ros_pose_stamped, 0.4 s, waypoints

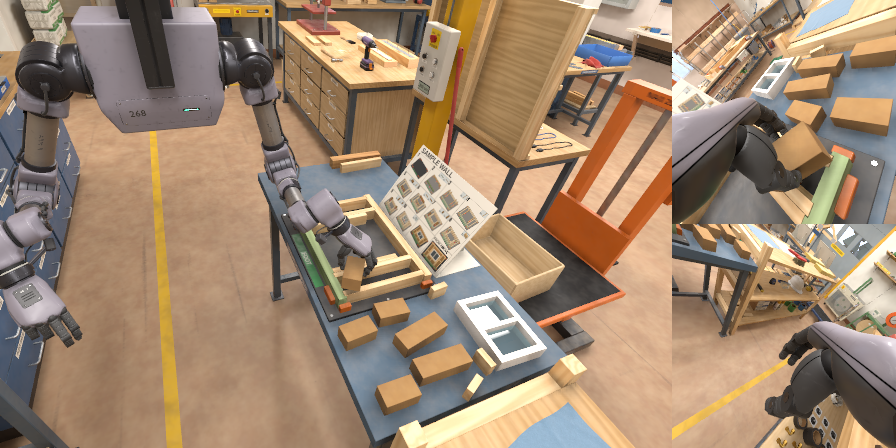R 400 -291 160, 0 0 -100, 87 50 0, 59, tips 15 10 124, 24 84 125, 5 83 125, -11 40 66, -27 38 59. L 394 415 114, 1 0 -100, -55 -84 0, 50, tips 15 -14 124, 23 -79 125, 5 -79 125, -12 -43 56, -28 -40 51. Base. Camera 1042 30 894, -70 33 -64, 37 92 8
right_pose: {position: {x: 0.4003, y: -0.2907, z: 0.1600}, orientation: {x: -0.500, y: -0.866, z: 0.000, w: 0.001}}
right_gripper: {position: 0.0587}
right_thumb: {thumb_x: 0.0146, thumb_y: 0.0098, thumb_z: 0.1243}
right_index: {index_x: 0.0238, index_y: 0.0835, index_z: 0.1254}
right_middle: {middle_x: 0.0050, middle_y: 0.0834, middle_z: 0.1250}
right_ring: {ring_x: -0.0113, ring_y: 0.0399, ring_z: 0.0657}
right_little: {little_x: -0.0271, little_y: 0.0376, little_z: 0.0594}
left_pose: {position: {x: 0.3945, y: 0.4155, z: 0.1140}, orientation: {x: -0.958, y: 0.285, z: -0.004, w: 0.001}}
left_gripper: {position: 0.0503}
left_thumb: {thumb_x: 0.0148, thumb_y: -0.0136, thumb_z: 0.1242}
left_index: {index_x: 0.0234, index_y: -0.0789, index_z: 0.1253}
left_middle: {middle_x: 0.0050, middle_y: -0.0788, middle_z: 0.1253}
left_ring: {ring_x: -0.0118, ring_y: -0.0430, ring_z: 0.0559}
left_little: {little_x: -0.0277, little_y: -0.0401, little_z: 0.0511}
base: {forward: 0.0000, left: 0.0000, turn_left: 0.000}

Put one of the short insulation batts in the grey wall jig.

right_pose: {position: {x: 0.4000, y: -0.2906, z: 0.1599}, orientation: {x: -0.500, y: -0.866, z: 0.000, w: 0.001}}
right_gripper: {position: 0.0588}
right_thumb: {thumb_x: 0.0147, thumb_y: 0.0094, thumb_z: 0.1238}
right_index: {index_x: 0.0238, index_y: 0.0834, index_z: 0.1251}
right_middle: {middle_x: 0.0050, middle_y: 0.0833, middle_z: 0.1250}
right_ring: {ring_x: -0.0115, ring_y: 0.0400, ring_z: 0.0653}
right_little: {little_x: -0.0272, little_y: 0.0379, little_z: 0.0593}
left_pose: {position: {x: 0.2858, y: 0.4317, z: 0.1113}, orientation: {x: -0.999, y: 0.043, z: 0.001, w: -0.001}}
left_gripper: {position: 0.0355}
left_thumb: {thumb_x: 0.0165, thumb_y: -0.0325, thumb_z: 0.1212}
left_index: {index_x: 0.0224, index_y: -0.0700, index_z: 0.1243}
left_middle: {middle_x: 0.0050, middle_y: -0.0689, middle_z: 0.1233}
left_ring: {ring_x: -0.0117, ring_y: -0.0430, ring_z: 0.0559}
left_little: {little_x: -0.0275, little_y: -0.0401, little_z: 0.0510}
